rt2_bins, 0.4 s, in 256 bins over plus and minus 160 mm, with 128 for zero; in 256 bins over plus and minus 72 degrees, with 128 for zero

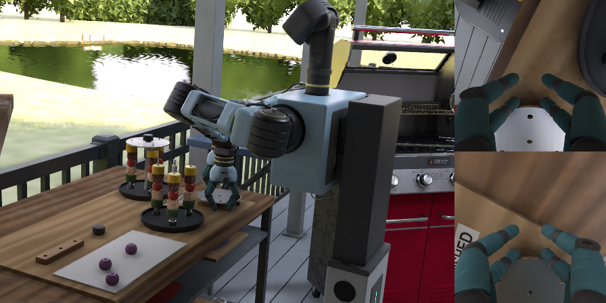R 474 -249 44, 0 0 -100, -83 -56 0, 27, tips 19 -22 131, 19 22 131, -19 22 131, -19 -23 131. L 368 -93 44, 0 1 -100, 82 57 0, 27, tips 18 22 131, 19 -22 131, -19 -23 131, -19 22 131. Base. Camera -467 1403 639, 47 -85 -24, -87 -50 6

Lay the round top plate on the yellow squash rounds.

0 130 136 174 128 128 128 193 128 128 128 128 128 128 128 128 127 128 129 127 129 137 174 128 128 128 192 128 128 128 128 128 128 128 128 128 128 128 128 128 128 128
